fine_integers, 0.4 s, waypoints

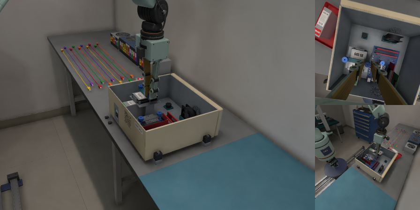R 773 327 963, 0 0 -100, 8 -100 0, 28. Base. Camera 282 -554 1512, 44 73 -52, 87 -49 5
77301,32699,96272,31356,1249,57,2770,0,0,0

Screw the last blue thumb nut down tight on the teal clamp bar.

77308,32636,96300,31132,-4004,-28,1574,-1,9,1
